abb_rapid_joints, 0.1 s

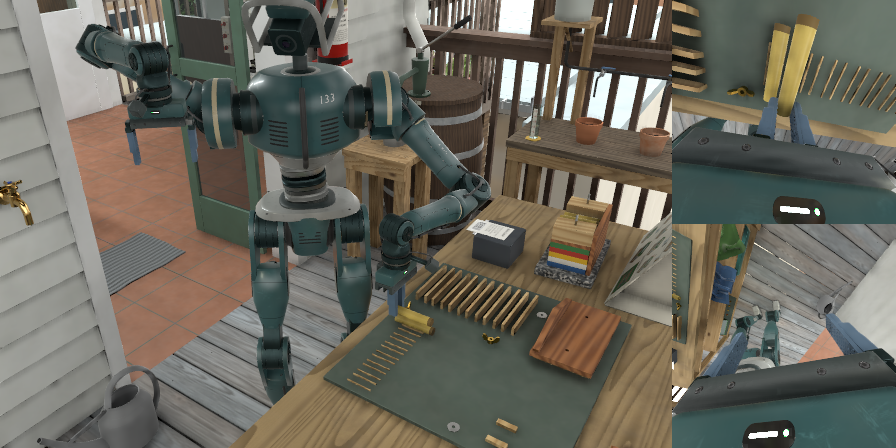R joints -10 128 33 112 -49 92 -143, 351 -300 444, 0 0 -100, 0 -100 0, 110. L joints 40 39 -55 103 -128 96 100, 430 193 66, 3 2 -100, 76 -65 1, 19. Torso joints 483. Base. Camera 1578 -11 920, -88 5 -47, 7 100 -3
T_ROB_R: MoveAbsJ [-10.2,127.8,32.6,111.7,-48.6,91.5,-143.2], vmax, fine, tool0;
T_ROB_R: g_MoveTo 110.0;
T_ROB_L: MoveAbsJ [40.0,38.8,-55.3,103.3,-128.1,96.0,99.9], vmax, fine, tool0;
T_ROB_L: g_MoveTo 18.7;
Set_torso [483.4];
Set_base [0.0,0.0,0.0];

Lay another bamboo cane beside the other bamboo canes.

T_ROB_L: MoveAbsJ [37.4,48.0,-51.5,111.6,-123.6,96.6,99.7], vmax, fine, tool0;
T_ROB_L: g_MoveTo 0.0;
